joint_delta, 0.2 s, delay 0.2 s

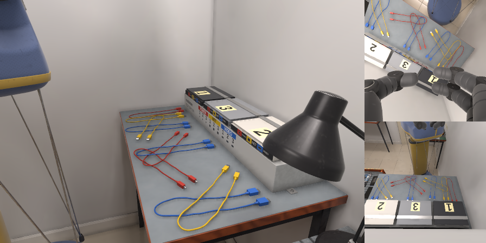R joints -24 136 46 121 -74 40 66, 599 -304 598, 2 1 -100, 2 100 1, 24, tips 0 -24 158, 15 23 160, -15 23 160. Torso joints 859. Camera -112 -1038 464, 66 66 -36, 70 -71 -1

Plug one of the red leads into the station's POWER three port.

R539462460511505484495501t500500500i500500500m500500500
